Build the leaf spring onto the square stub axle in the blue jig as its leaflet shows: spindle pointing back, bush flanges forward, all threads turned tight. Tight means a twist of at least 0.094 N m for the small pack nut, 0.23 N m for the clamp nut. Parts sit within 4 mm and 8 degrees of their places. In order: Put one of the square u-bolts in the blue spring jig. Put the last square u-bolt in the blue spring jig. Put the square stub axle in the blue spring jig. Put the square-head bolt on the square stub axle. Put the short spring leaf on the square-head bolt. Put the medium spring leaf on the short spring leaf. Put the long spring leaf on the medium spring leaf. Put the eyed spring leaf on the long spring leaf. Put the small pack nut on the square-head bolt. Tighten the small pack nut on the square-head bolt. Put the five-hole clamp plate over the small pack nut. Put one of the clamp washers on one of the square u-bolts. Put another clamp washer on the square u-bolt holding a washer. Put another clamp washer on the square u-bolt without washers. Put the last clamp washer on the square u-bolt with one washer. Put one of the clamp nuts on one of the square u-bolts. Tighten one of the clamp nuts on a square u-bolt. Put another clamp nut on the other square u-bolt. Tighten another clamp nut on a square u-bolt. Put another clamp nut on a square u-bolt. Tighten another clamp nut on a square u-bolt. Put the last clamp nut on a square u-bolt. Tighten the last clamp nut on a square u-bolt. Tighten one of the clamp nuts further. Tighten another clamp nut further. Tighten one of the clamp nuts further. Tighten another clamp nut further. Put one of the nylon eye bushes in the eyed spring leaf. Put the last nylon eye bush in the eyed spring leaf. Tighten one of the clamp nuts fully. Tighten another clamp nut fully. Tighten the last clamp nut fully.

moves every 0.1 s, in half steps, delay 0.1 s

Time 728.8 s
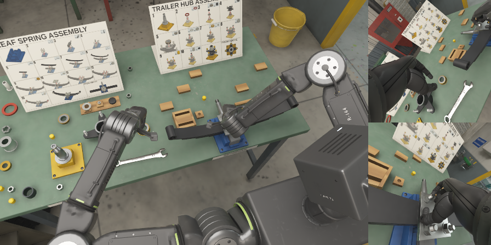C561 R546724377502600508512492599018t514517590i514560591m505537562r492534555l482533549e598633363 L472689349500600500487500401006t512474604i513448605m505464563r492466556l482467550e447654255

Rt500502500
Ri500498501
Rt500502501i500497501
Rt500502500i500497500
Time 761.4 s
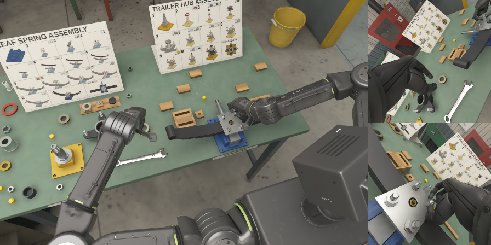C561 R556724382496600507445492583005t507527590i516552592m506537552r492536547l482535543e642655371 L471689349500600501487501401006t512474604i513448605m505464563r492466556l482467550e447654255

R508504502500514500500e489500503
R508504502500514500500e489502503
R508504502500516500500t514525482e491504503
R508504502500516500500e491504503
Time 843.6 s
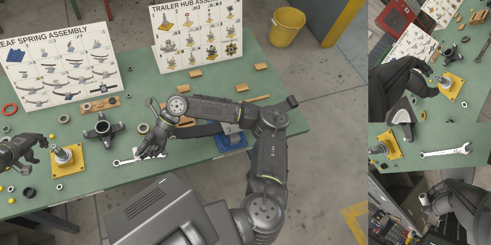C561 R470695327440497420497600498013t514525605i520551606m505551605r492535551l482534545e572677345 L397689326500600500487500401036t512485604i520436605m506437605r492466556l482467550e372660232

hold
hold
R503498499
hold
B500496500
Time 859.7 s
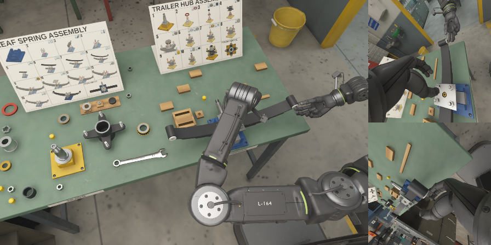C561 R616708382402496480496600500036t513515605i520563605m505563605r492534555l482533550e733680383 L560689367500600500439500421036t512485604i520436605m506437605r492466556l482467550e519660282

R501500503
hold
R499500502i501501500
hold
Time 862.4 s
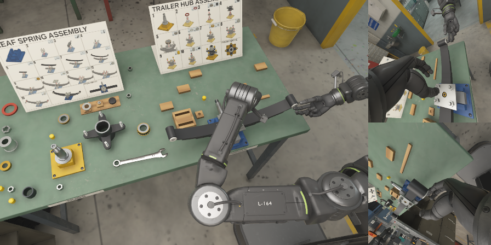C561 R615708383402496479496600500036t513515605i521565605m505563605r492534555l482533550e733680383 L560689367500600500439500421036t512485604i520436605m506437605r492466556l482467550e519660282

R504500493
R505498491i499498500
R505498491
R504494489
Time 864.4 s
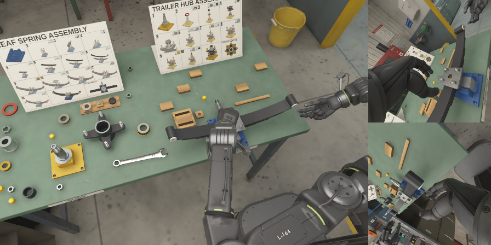C561 R617704378402496479496600500036t513515605i520564605m505563605r492534555l482533550e735679382 L541695355501595531466529411036t512485604i520436605m506437605r492466556l482467550e529655250

L432524451531466495500e551516430
L432524451531466495500
L433524452533468496500
L433524452533468496500
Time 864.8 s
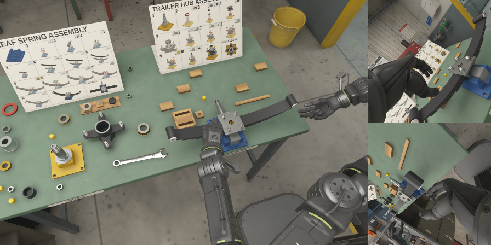C561 R617704378402496479496600500036t513515605i520564605m505563605r492534555l482533550e735679382 L529699348496587549486548413036t512485604i520436605m506437605r492466556l482467550e538658236

L433524452531468495500
L435524452531468495500
L437526453531468495500
L435528459531466495500
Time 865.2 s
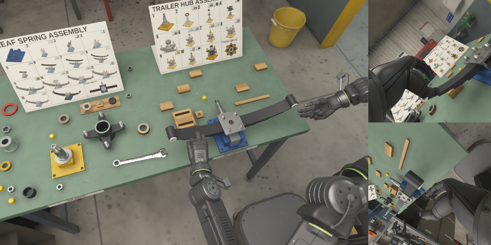C561 R617704378402496479496600500036t513515605i520564605m505563605r492534555l482533550e735679382 L516704340488576564504564423036t512485604i520436605m506437605r492466556l482467550e549676228

L435534467531468495500
L437544488522476496500
L441550509513486498500
L455544522
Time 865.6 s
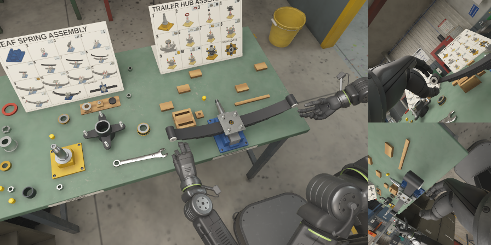C561 R617704378402496479496600500036t513515605i520564605m505563605r492534555l482533550e735679382 L504710336479565573518576437036t512485604i520436605m506437605r492466556l482467550e560697229

L472534523
L488520517
L497510510
hold
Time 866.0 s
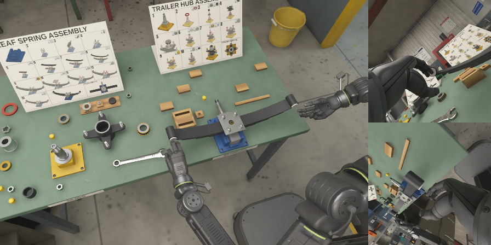C561 R617704378402496479496600500036t513515605i520564605m505563605r492534555l482533550e735679382 L499716340478564573519576438036t512485604i520436605m506437605r492466556l482467550e559705236

hold
hold
L503500505
L502500507
L501500509
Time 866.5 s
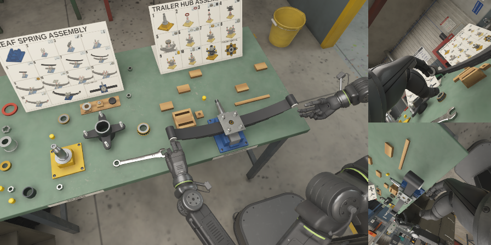C561 R617704378402496479496600500036t513515605i520564605m505563605r492534555l482533550e735679382 L499716341478565573519576438036t512485604i520436605m506437605r492466556l482467550e558705237

L500498508
L500498508
hold
L501498504
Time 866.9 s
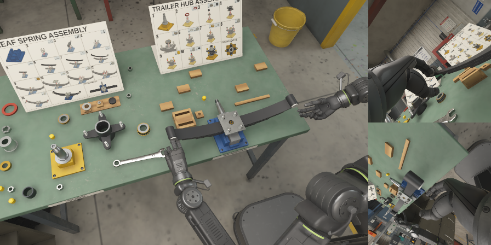C561 R617704378402496479496600500036t513515605i520564605m505563605r492534555l482533550e735679382 L499717343478565573519576438036t512485604i520436605m506437605r492466556l482467550e557705238

hold
hold
L502498501
Lm499499500
L502498501
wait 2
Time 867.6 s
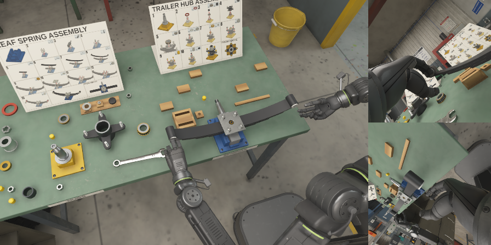C561 R617704378402496479496600500036t513515605i520564605m505563605r492534555l482533550e735679382 L499716343477565573519576438036t512485604i520436605m505437605r492466556l482467550e556705238

Lm500498500
hold
Li500500501
hold
Lm501498501
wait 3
L503500499
L503500497
L504498495i501499499
L502498492
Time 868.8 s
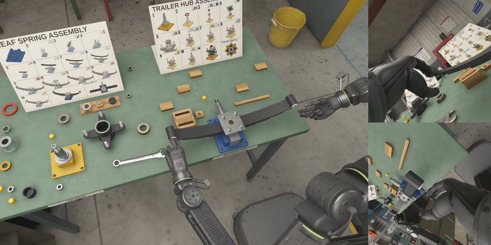C561 R617704378402496479496600500036t513515605i520564605m505563605r492534555l482533550e735679382 L499717343477565573519576438036t512485604i520437606m506436606r492466556l482467550e556705238

L503498490
L507498485i499500500m500501499
L509490478
L513482466
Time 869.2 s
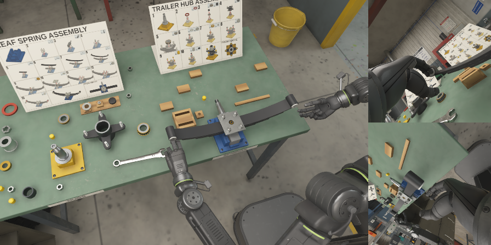C561 R617704378402496479496600500036t513515605i520564605m505563605r492534555l482533550e735679382 L499717342477565573519576438037t512485604i520436605m506435606r492466556l482467550e558705237

L514466454490500497500
L517452447481500494500e486388437
L519440447469500490500e469336433
L519434454464500489500e464308449
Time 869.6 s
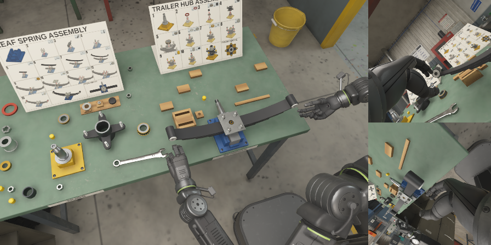C561 R617704378402496479496600500036t513515605i520564605m505563605r492534555l482533550e735679382 L501710333479570568521571433036t512485604i519436605m506436605r492466556l482467550e559696230

L518430462462502486500e470302468
Re500500500 L517430467462502486500e483316488
L515438471466500489500
L512450476471500491500
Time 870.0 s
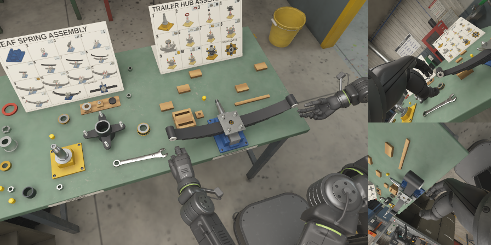C561 R617704378402496479496600500036t513515605i520564605m505563605r492534555l482533550e735679382 L504699325485585550526552418036t512485604i519436605m506436605r492466556l482467550e554663223

L509468484483500495500
hold
hold
hold
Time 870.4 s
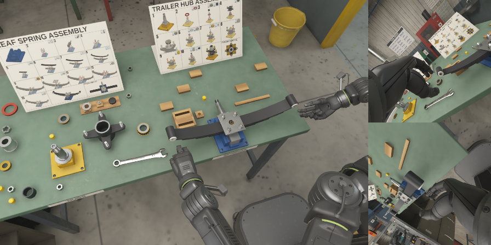C561 R617704378402496479496600500036t513515605i520564605m505563605r492534555l482533550e735679382 L505694322488591540527542413036t512485604i519436605m506436605r492466556l482467550e554647224

hold
hold
R503486499
R503472499
R501460498
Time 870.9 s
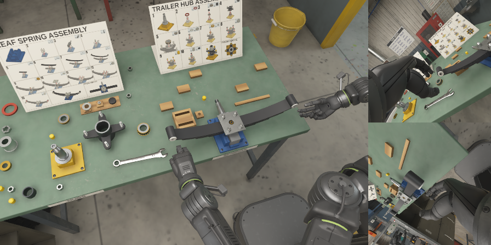C561 R617703378402496479496600500036t513515605i520564605m505563605r492534555l482533550e735679382 L505694322488591541527542414036t512485604i519436605m506436605r492466556l482467550e554648224

R501458498
R501470496
R503484499
hold
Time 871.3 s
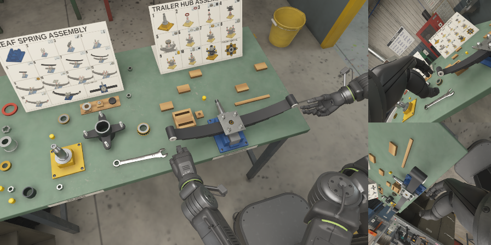C561 R617697378402497479496600500036t513515605i520564605m505563605r492534555l482533550e735676383 L505694322488591541527542414036t512485604i519436605m506436605r492466556l482467550e554648223

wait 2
Ri500501500
Rt500494500i499507501m500493497
Rt499485501i496516501m499480483
Rt500478499i494522499m500474466
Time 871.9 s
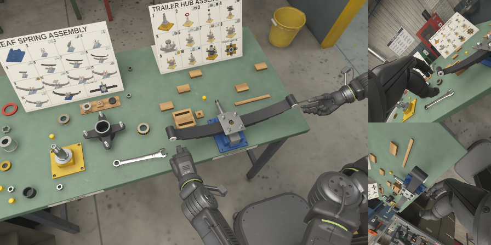C561 R617696378402496479496600500036t513515605i520564605m505563605r492534555l482533550e735676383 L505694322488591541527542414036t512485604i519436605m506436605r492466556l482467550e554648223

Rt500480498i495518497m501481466
Ri496510497m501492477
Rm500500489
Rm500500494
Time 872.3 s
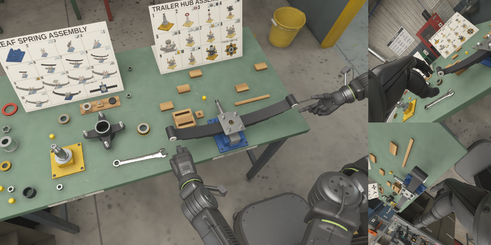C561 R617697378402496479496600500056t513493604i514587605m505537571r492534555l482533550e735676383 L505694322488591541527542414036t512485604i519436605m506436605r492466556l482467550e554648223

hold
B500503500
B500510500
B500521500
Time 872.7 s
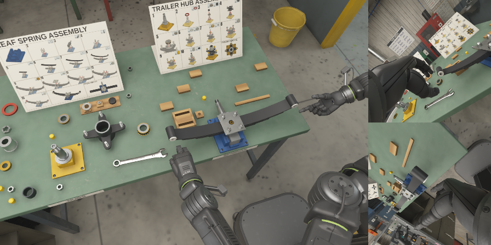C561 R617696378402496479496600500059t513490603i513586605m505536562r492534555l482533550e734676383 L505694322488591541527542414036t512485604i519436605m506436605r492466556l482467550e554648223

B500532500
B500542500
B500550501
B501556501
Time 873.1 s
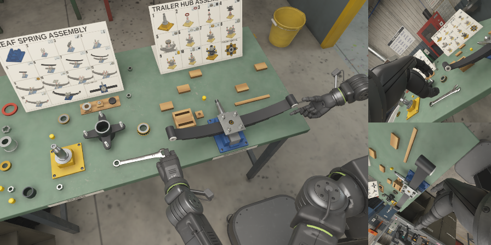C561 R605696374402496479496600500059t513490603i513586605m505536562r492534555l482533550e722676379 L493694318487591541527542414036t512485604i519436605m506436605r492466556l482467550e542648220

B501559500
B500561500
B500560500
B500557501
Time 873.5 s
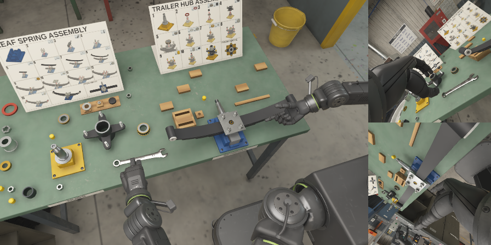C561 R580697367402496479496600500059t513490603i513586605m505536562r492534555l482533550e698676372 L468694311488591541527542414036t512485604i519436605m506436605r492466556l482467550e518648212

B500552501
B500545500
B500535500
B500525500
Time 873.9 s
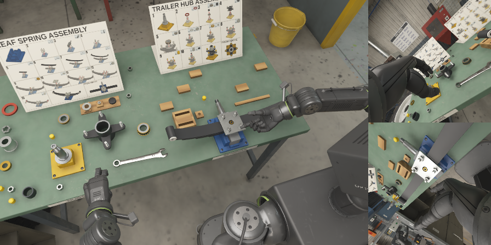C561 R557697360402497479496600500059t513490603i513586605m505536562r492534555l482533550e676676365 L446694304488591541527543414036t512485604i519436605m506436605r492466556l482467550e496647205

B500514500
hold
hold
hold
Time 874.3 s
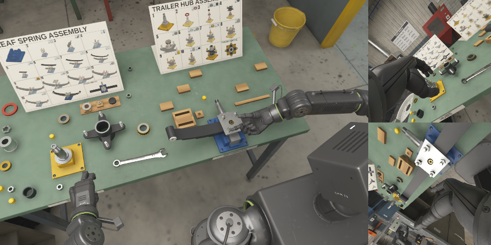C561 R551697358402497479496600500059t513490603i513586605m505536562r492534555l482533550e670676363 L439694301488591541527542414036t512485604i519436605m506436605r492466556l482467550e489647203

hold
L497500497
hold
hold
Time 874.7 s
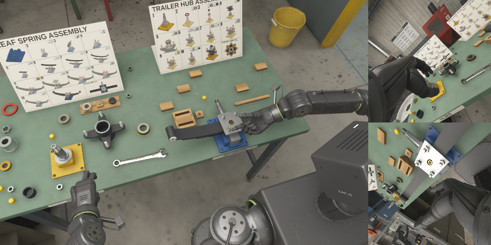C561 R551697358402496479496600500059t513490603i513586605m505536562r492534555l482533550e669676363 L440694302488591541527542414036t512485604i519436605m506436605r492466556l482467550e489648203

hold
R505502504513490500500t500502501i500497501
R505506506525478501500t500507501i500492497
R506510508533472502500t500510498i500488491
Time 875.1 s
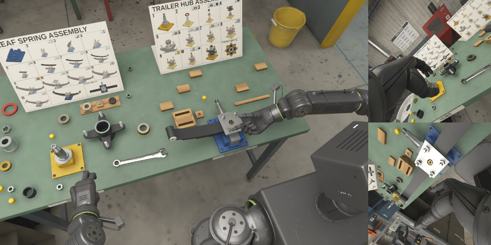C561 R552697358403497478496600502058t513490603i513586605m505536562r492534555l482533550e669676363 L440694302487591541527542414036t512485604i519436605m506436605r492466556l482467550e489648203

R506510508535470501500t500512494i500490489
R508510509535470501500i500491488
R508508509535468501500i501490493
R508510509535468501500i501490496
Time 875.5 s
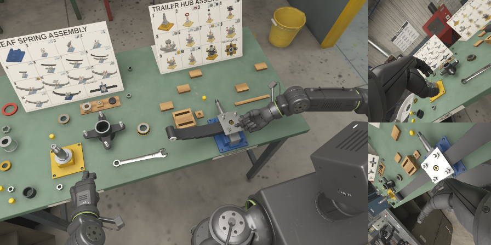C561 R552699359408503460494597522034t516507603i513571595m505536562r492534555l482533550e669676364 L440694302488591541527542414036t512485604i519436605m506436605r492466556l482467550e490648203

R505510510535470501500t499495491i501493499
R506510508535470501500t499500487i500495500
R506508508535470501500t500507491i500496501
R506508508535470501500t500511494i500497500
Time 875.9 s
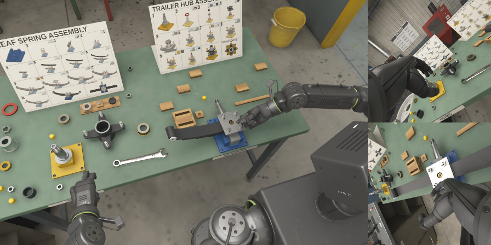C561 R554701360417513445488591540030t513506597i514561591m505536562r492534555l482533550e668676364 L440694302488591541527542414036t512485604i519436605m506436605r492466556l482467550e490648203

R504508508535470501500t501510497
R505508506535470501500t501507499
R505508506535470501500t500503499
R506508506535468501500
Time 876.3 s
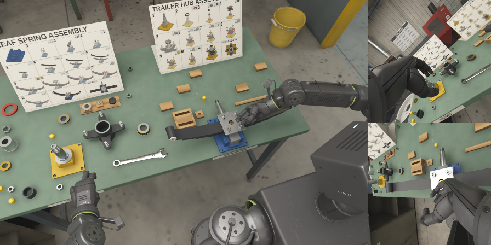C561 R554703362429526435478580556017t514517591i514558591m505536562r492534555l482533550e666676365 L440694302487591541527542414036t512485604i519436605m506436605r492466556l482467550e490648203

R506506506535468501500t500503500
R506506506535470501500t500501500i500497500
R505508506535470501500i500499500e489488507
R505508506535470501500t500501500i500499500
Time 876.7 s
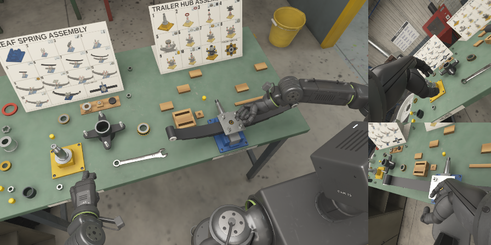C561 R556705363442541430466566567014t514520590i514558591m505536562r492534555l482533550e664675366 L440694302488591541527542414036t512485604i519436605m506436605r492466556l482467550e490648203

R505508506535470501500i500501500
R505508506535470501500
R505508504534468500500
R505508504535468501500
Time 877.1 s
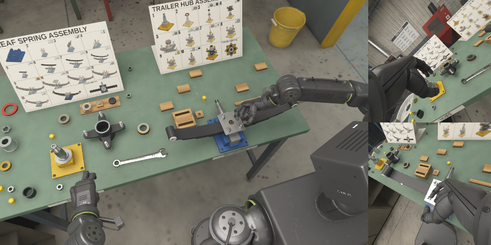C561 R556707364455556431453551572013t514521590i514557591m505536562r492534555l482533550e663673367 L440694302488591541527542414036t512485604i519436605m506436605r492466556l482467550e490648203

R505508504535470501500
R505508504535470501500
R506508502535470501500
R508508502535470501500
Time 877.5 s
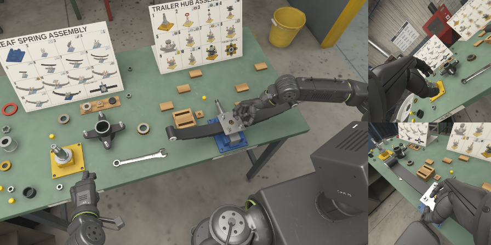C561 R557709365468571437439536571013t514521590i514558591m505536562r492534555l482533550e662673368 L440694302488591541527542414036t512485604i519436605m506436605r492466556l482467550e490648203

R508510502535470503500
R505510504533468502500
R506510502535468501500
R506508502535470501500
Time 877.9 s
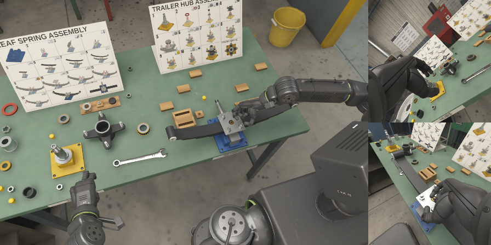C561 R558712366478583448426520564013t514521590i514558591m505536562r492534555l482533550e661673368 L440694302488591541527542414036t512485604i519436605m506436605r492466556l482467550e490648203

R506508502535470501500
R506510502535470501500
R506510502535468501500e499492502
R508510500535468501500e502490501
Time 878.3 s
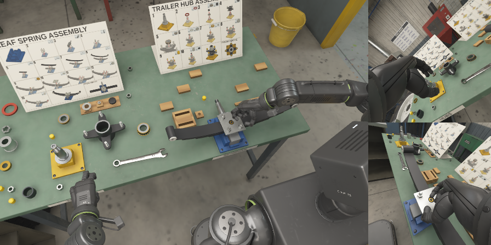C561 R559714368487592464415508552013t514521590i514558591m505536562r492534555l482533550e661672368 L440694302488591541527542414036t512485604i519436605m506436605r492466556l482467550e490648203

R508510500535470501500
R508510500535470501500
R508510502534470500500
R508510500533470502500
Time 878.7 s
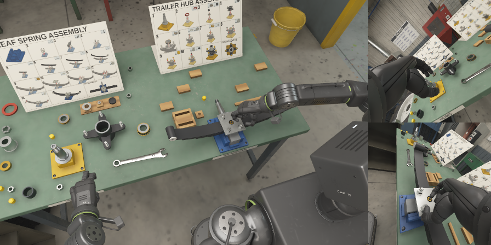C561 R560716368491598481407499538013t514521590i514558591m505536562r492534555l482533550e661671368 L440694302488591541527542414036t512485604i519436605m506436605r492466556l482467550e490648203

R506510500529474501500
R506508500521482500500
hold
R503502499
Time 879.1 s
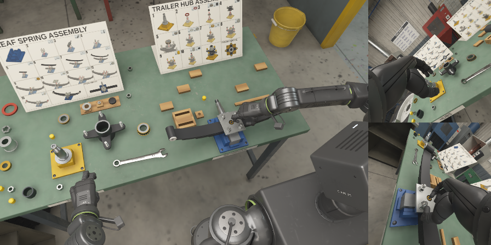C561 R561718369493600500402493519013t514521590i514558591m505536562r492534555l482533550e662671368 L440694302488591541527542414036t512485604i519436605m506436605r492466556l482467550e489648203

hold
R503500499
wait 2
R503512499
R501524496499500502500
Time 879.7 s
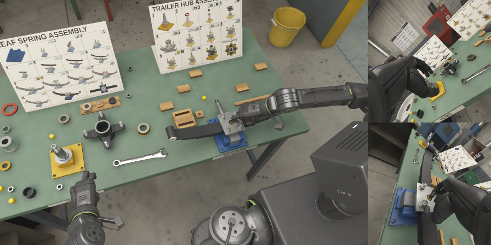C561 R561718370493600501402493518013t514521590i514558591m505536562r492534555l482533550e662671368 L440694302488591541527542414036t512485604i519436605m506436605r492466556l482467550e490648203

R501530496
R503526497
R503518499
R503508499
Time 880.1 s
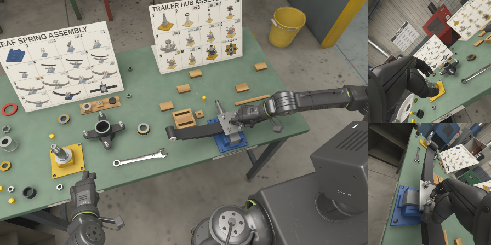C561 R561723369492600501402492518013t514521590i514558591m505536562r492534555l482533550e662674367 L440694302488591541527542414036t512485604i519436605m506436605r492466556l482467550e490648203

hold
hold
Rt501503500i500497500
Rt501505500i500495500
hold
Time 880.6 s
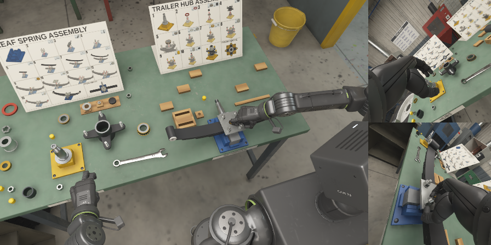C561 R561724369492600501402492518013t514521590i514557591m505536562r492534555l482533550e662675367 L440694302488591541527542414036t512485604i519436605m506436605r492466556l482467550e490648203

Ri500495500
Rt500502500i500497500
Ri500500499
Rt501507496i502491495m500500499r500500499l500500499
Rt502516491i504482489m500500497r500500498l500500498
Rt503523484i505476483r500500497
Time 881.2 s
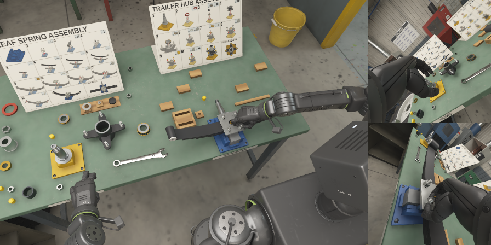C561 R561724369492600501402492518006t514526591i515553592m505536562r492534555l482533550e662675367 L440694302488591541527542414036t512485604i519436605m506436605r492466556l482467550e490648203

Rt503521487i505479486m500500497l501500498
Rt503523485i505478484m500500497r500500498l501500498
Rt503523484r500500498
Ri506477483m500500497r500500498l500500498
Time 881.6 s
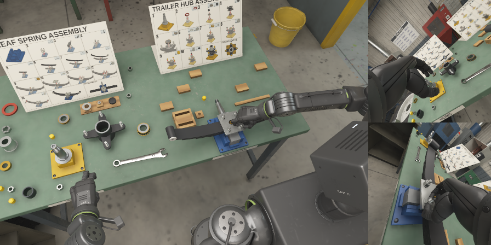C561 R561724369492600501402492518005t515526591i515552591m505536558r492533552l483533547e662675367 L440694302488591541527542414036t512485604i519436605m506436605r492466556l482467550e490648203

Rr500500498l500500498
hold
Rm500500498r500500498l500501498
hold
hold
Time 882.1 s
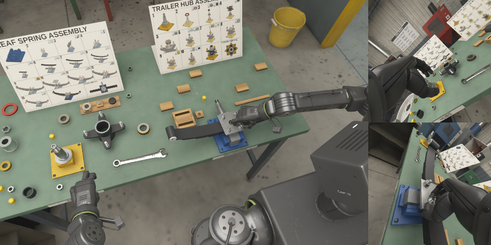C561 R561724369492600501402492517005t515526591i515552592m505536555r492533550l482533545e662675367 L440694302488591541527542414036t512485604i519436605m506436605r492466556l482467550e490648203

Rm500501499r500501499l500501499
hold
hold
hold
Rr499501499
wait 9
R501498498502512501500
R501498498502524501500
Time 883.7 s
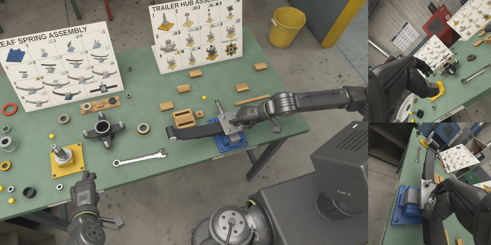C561 R561724369492600501402492517005t515526591i515552592m505537553r491535547l482535543e662675367 L440694302488591541527542414036t512485604i519436605m506436605r492466556l482467550e490648203

R501498498501530503500
R501498498501532503500
R501498498502532501500
R501498498502530501500
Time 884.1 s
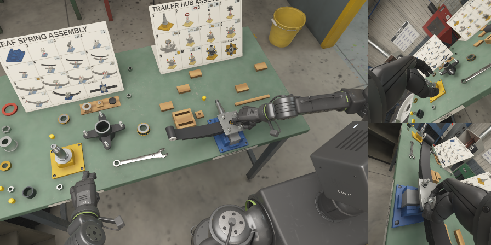C561 R561724370492600503406492532006t514526591i515552592m505537553r491535547l482535543e662677367 L440694302487591541527542414036t512485604i519436605m506436605r492466556l482467550e490648203

R501498498502522501500
hold
R501500498499504502500
hold
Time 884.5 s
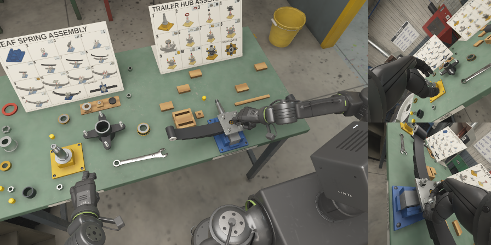C561 R562724369493600504411492544006t513526591i515552592m505537553r491535547l482535543e661679367 L440694302487591541527542414036t512485604i519436605m506436605r492466556l482467550e489648203

hold
R498500499500512500500
R498500499500524500500
R498500499500532500500e482512505
